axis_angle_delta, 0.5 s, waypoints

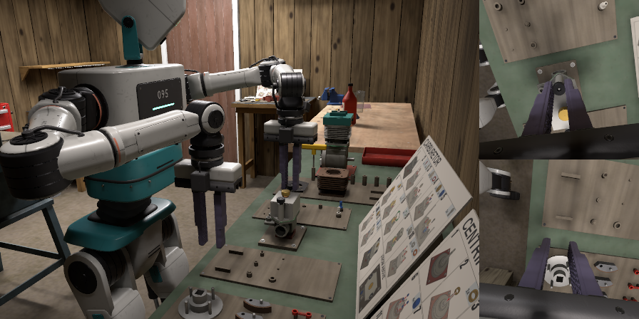R 385 -215 95, 0 0 -100, 100 3 0, 29. L 472 73 128, 0 0 -100, 100 -4 0, 18. Base. Camera 732 -863 480, -38 88 -28, 92 39 -3

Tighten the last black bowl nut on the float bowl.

right position: 0.0 0.0 0.0
left position: 0.0 -0.1 0.0; rotation: 0.00 0.00 -1.00 63.1; gripper: 0.9
base: 0.0 0.0 0.0
